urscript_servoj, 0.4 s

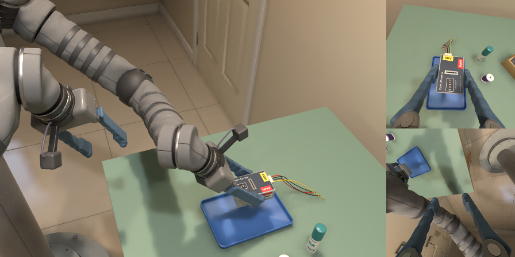R joints 85 25 -71 118 117 -98 -1, 421 54 273, 9 43 -90, -82 -48 -32, 61. L joints 52 13 -48 82 49 -130 -60, 701 196 120, 51 45 -74, 65 -76 -2, 59. Camera 793 -335 807, -30 66 -69, 91 42 1
servoj([1.4793, 0.4433, -1.2319, 2.0677, 2.0500, -1.7154, -0.0176]) # right
rq_move(130) # right
servoj([0.9113, 0.2270, -0.8328, 1.4311, 0.8587, -2.2686, -1.0401]) # left
rq_move(133) # left

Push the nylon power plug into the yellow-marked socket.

servoj([1.4783, 0.4440, -1.2310, 2.0681, 2.0496, -1.7147, -0.0184]) # right
servoj([0.8689, 0.2256, -0.9232, 1.3211, 0.7408, -2.0787, -1.0110]) # left
rq_move(154) # left
